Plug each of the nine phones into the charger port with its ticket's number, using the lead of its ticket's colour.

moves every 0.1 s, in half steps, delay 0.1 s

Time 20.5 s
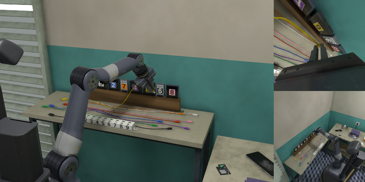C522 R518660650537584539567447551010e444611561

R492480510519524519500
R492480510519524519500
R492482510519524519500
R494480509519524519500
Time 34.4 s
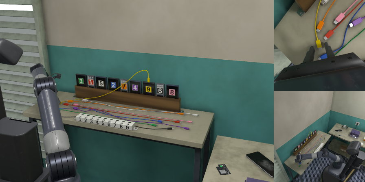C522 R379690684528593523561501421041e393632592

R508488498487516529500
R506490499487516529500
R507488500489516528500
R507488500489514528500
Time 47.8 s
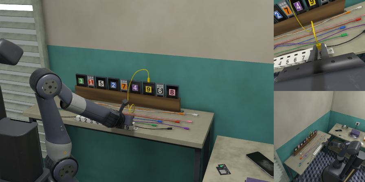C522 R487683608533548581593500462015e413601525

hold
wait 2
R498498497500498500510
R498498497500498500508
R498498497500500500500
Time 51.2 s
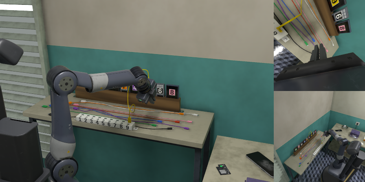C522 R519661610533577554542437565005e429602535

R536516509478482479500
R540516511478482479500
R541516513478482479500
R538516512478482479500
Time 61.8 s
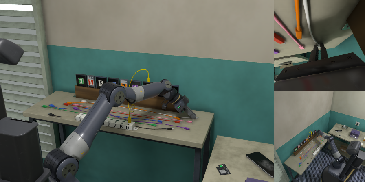C522 R572691627570571492511500599010e469635575

R465428481510510508500
R448418476516516511500
R438420475521522515500
R434424480522524517500
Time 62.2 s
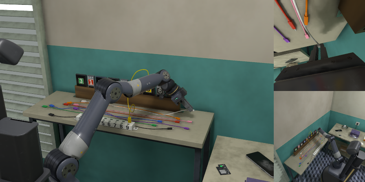C522 R565678624566575493518493598010e465628571

R431430486522524517500
R432438492523524514500
R431440495523524514500
R432444500523524514500
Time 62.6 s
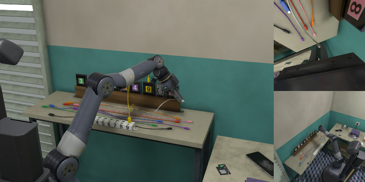C522 R549661621554584497539478589010e455618564

R434448507522524512500
R433452513522526512500
R432456516522526512500
R434460519522526512500
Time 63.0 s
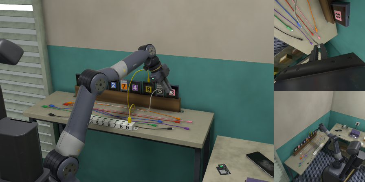C522 R534650623546589502558469576010e449614562

R433460525522526512500
R434464531522526512500
R432466535523526514500
R431470537523524514500
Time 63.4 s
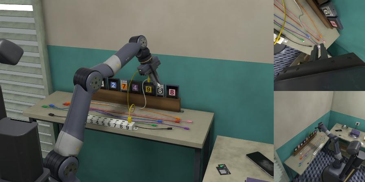C522 R519642629538592509574464557010e445613562

R432472542523524514500
R430478547523524514500
R428482551523524514500
R427484554523524514500
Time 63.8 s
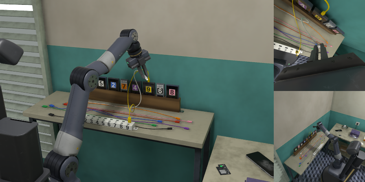C522 R506637638532593517585464538010e442612563

R430488554523524514500
R428492558524522516500
R425494562524522516500
R424500563525522518500
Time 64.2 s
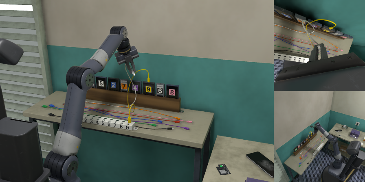C522 R488634652525592530595470513010e436612566

R425504565527520517500
R421508567526520515500
R421512567527520514500
R421518567527518514500
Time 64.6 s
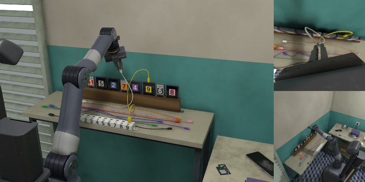C522 R473635665520589541598480496010e432611567

R421520567527518514500
R425526565528520511500
R424532563529520508500
R434536557526520505500
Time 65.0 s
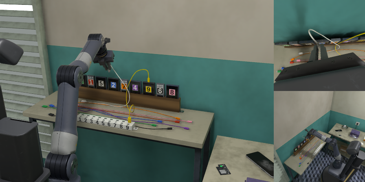C522 R454641682520579557597493476010e424610567

R449536550523518503500
R471528537517514501500
R489516521510508501500
R498504508504504500500
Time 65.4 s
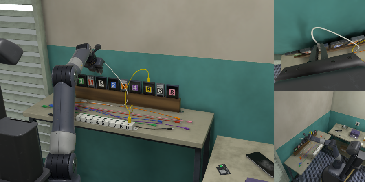C522 R444648692526571566593499464010e421612570

hold
R502498496
hold
hold
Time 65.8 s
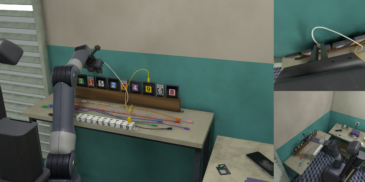C522 R444649693527570566593500462010e421612570

hold
hold
hold
hold
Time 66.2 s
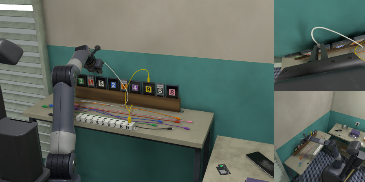C522 R444649693527570566593500462010e421612570

hold
hold
hold
hold
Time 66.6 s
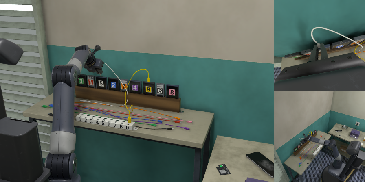C522 R444649693527570566593500462010e421612570

hold
hold
hold
hold
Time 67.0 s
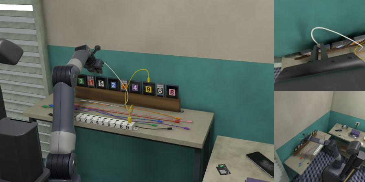C522 R444649693527570566593500462010e421612570

hold
hold
hold
hold
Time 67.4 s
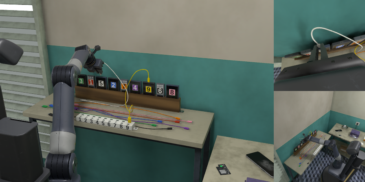C522 R444649693527570566593500462010e421612570

hold
hold
hold
hold
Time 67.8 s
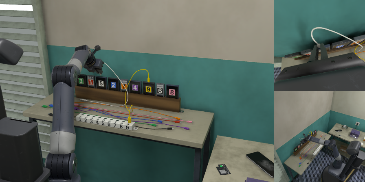C522 R444649693527570566593500462010e421612570

hold
hold
hold
hold
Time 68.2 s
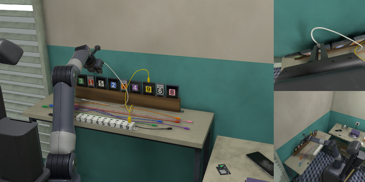C522 R444649693527570566593500462010e421612570

hold
hold
hold
hold
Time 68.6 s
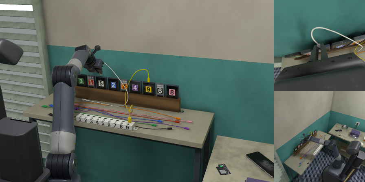C522 R444649693527570566593500462010e421612570

hold
hold
hold
hold
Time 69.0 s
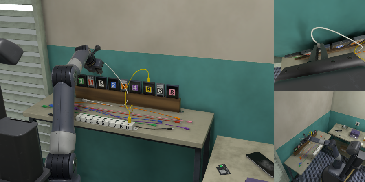C522 R444649693527570566593500462010e421612570

hold
hold
hold
R502504499
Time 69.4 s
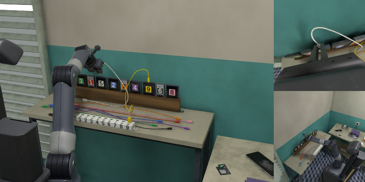C522 R444649693527570566593500462010e421612570

R504510500
R506510499
R503508498
R501508497
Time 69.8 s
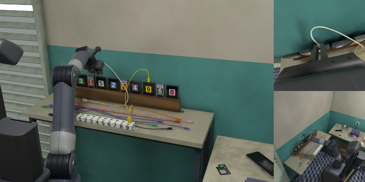C522 R445651693527570566593500463010e421612570

R501508497
hold
hold
R502514499497502502500
R503522501494502501500
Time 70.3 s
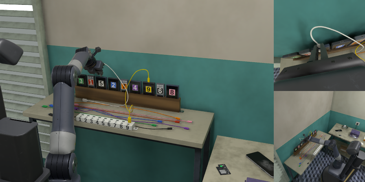C522 R445651693527569567593500462010e421612570

R503530501494500501500
R503538501492500502500
R504542502
R502542503
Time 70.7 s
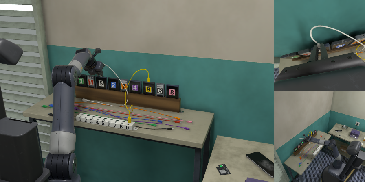C522 R445652693527569567593500462011e421612570

R502544503489500502500
R504540502
R503526501490500504500
R502510499495500503500
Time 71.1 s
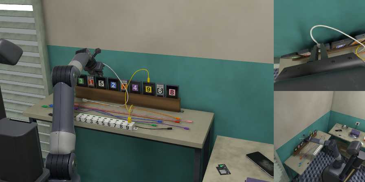C522 R445652693528569567593500462010e421612570

R501502497497500502500
R502496496
hold
hold
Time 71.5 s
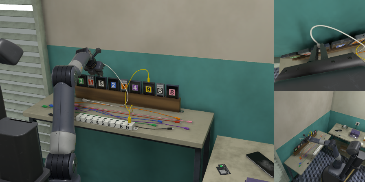C522 R445652693527570566593500462010e421612570

R501496497502500499500
hold
hold
hold
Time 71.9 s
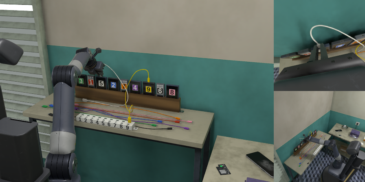C522 R445652693527570566593500462010e421612570

R501498497500500500510
hold
hold
hold
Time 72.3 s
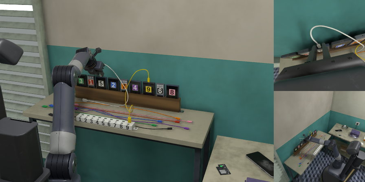C522 R445652693527570566593500462020e421612570

hold
R498488492
R496474486501502502526
R495458484502506511500
R497450488505510520500
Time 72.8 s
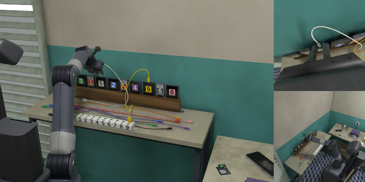C522 R444647691526571566592503460031e421611568

R499448491505514527500
R499450494504516530500
R498456497504518530500
R500458496503518531500
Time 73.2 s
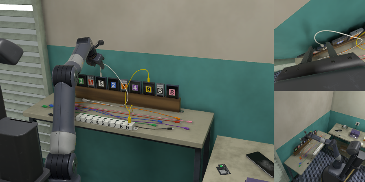C522 R444638690519573566585521452046e422611568

R500462496502520529500
R498466497502520529500
R495472496502520529500
R497474495503520528500
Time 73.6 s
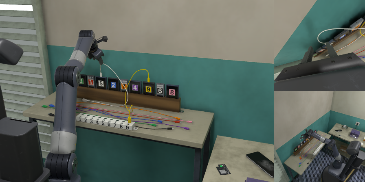C522 R443629689511576565567542439046e424613573

R496478493502522527500
R496480493501522528500
R496484493501522528500
R496486493500522526500
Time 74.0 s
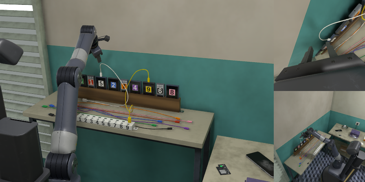C522 R442625688506577564546555430046e425614574

R494490494500522526500
R494492494501524528500
R495496491500524526500
R495496491500522526500
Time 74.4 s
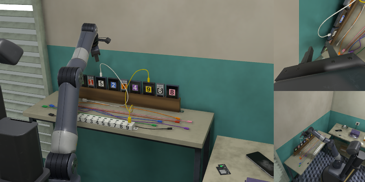C522 R440624687501578563521561424046e426615575

R495500491500522526500
R495504491500524526500
R495506491498524527500
R495508491498522527500
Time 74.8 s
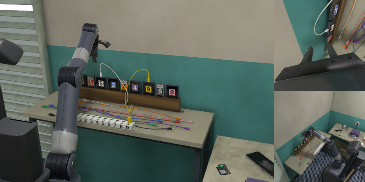C522 R439625686497578563498562422046e426614574

R495512491498522527500
R492516491498522527500
R492520491496520528500
R495522491496520528500
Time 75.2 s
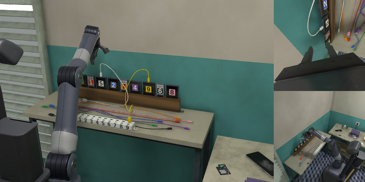C522 R437629684490578562469556424046e426612571

R495528491496520528500
R495534491494520529500
R495540491494520529500
R495544491494518529500
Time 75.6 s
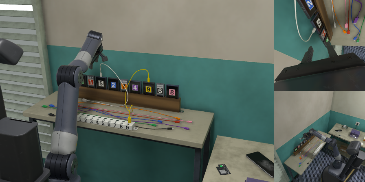C522 R436635683484578561449546428046e427611569

R495552491495516531500
R495560491495516531500
R495570491494516529500
R496580493493514530500
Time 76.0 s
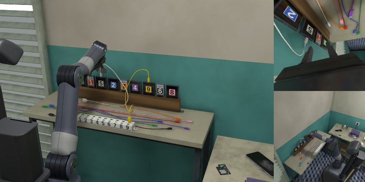C522 R435650682472574561429527435046e428610565

R497592495491514531500
R498598497492512529500
R499594498492510521500
R500584500492510517500
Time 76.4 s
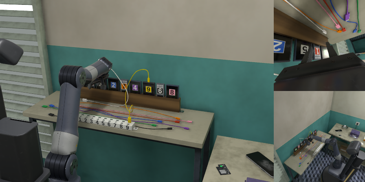C522 R434668682463572559420508440046e430611567

R500560500494508513500
R500538500497506507500
R500516500
hold
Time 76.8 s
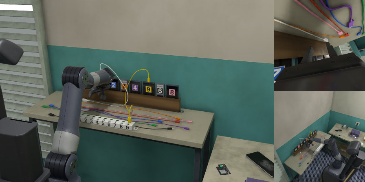C522 R434680682461571559417500444046e432613571

hold
hold
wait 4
R498506504501500502468
R493518511
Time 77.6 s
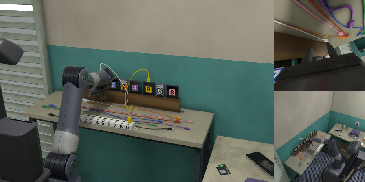C522 R434681683461571559417500444043e432614572

R486532520500500500500
R483538522
R487536517
R494526509
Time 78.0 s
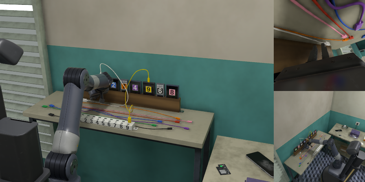C522 R431689687460571559417500444014e432617577

R498518501
R499514498
R501508497
hold
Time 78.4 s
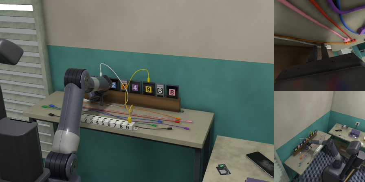C522 R430692688460570559417500444014e432618578

hold
R501506497499500498486
hold
hold
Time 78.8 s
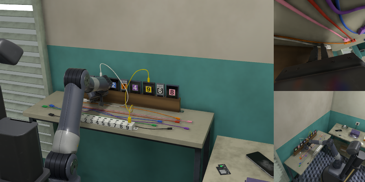C522 R430692688460570559417500444008e432618578

hold
hold
hold
R504494500499498498500
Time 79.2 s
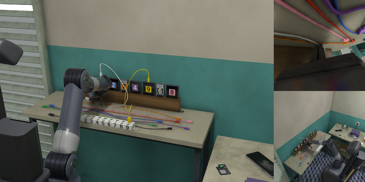C522 R430692687460570559417500444002e432618578

R503486498499496498500
R498486492500486500500
R494492483501476502500
R494496478501470502500
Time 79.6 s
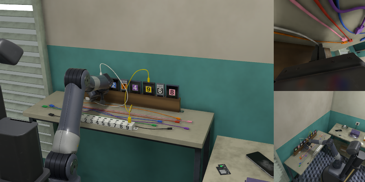C522 R430690686456571555421500438002e432618578

R491498477500466500500
R492498479500468500500
R493498481500472500500
R496502486500480500500
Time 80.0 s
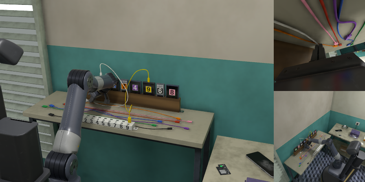C522 R428690682443571542440500420002e435621581

R498508492500488500512
hold
hold
hold
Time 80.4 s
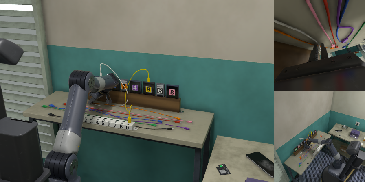C522 R428691681441571539445500417014e436622583

hold
R501490497
R499480498500500500532
R488466500500502500500
